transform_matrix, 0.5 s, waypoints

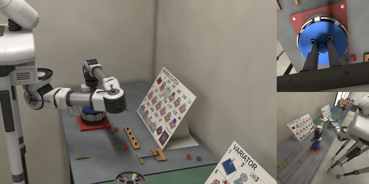R 505 158 102, 1 1 -100, 100 0 1, 21. Base. Camera 229 -1472 903, 28 87 -40, 95 -30 3
matrix: 0.004 1.000 0.007 0.505 1.000 -0.004 0.014 0.158 0.014 0.007 -1.000 0.102; gripper: 0.021
base: 0.000 0.000 0.000

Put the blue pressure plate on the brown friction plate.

matrix: 0.004 1.000 0.007 0.505 1.000 -0.004 0.014 0.159 0.014 0.007 -1.000 0.091; gripper: 0.016
